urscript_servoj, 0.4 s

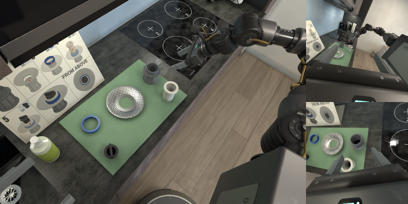R joints 78 98 -81 122 -47 -7 -77, 448 -524 1099, 62 15 -77, 17 -98 -5, 84. L joints 54 38 -24 115 -60 28 -94, 466 90 1295, -9 -99 -10, -98 7 17, 110. Torso joints 837. Camera 305 58 1722, 17 -48 -86, -85 -52 12
servoj([1.3619, 1.7105, -1.4121, 2.1224, -0.8265, -0.1164, -1.3516]) # right
rq_move(60) # right
servoj([0.9474, 0.6573, -0.4189, 2.0086, -1.0476, 0.4949, -1.6434]) # left
rq_move(0) # left
set_torso([0.837])

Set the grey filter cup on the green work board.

servoj([1.4485, 1.2674, -1.4267, 1.8539, -1.2977, -0.2681, -0.8581]) # right
servoj([0.9455, 0.6584, -0.4177, 2.0100, -1.0468, 0.4963, -1.6437]) # left
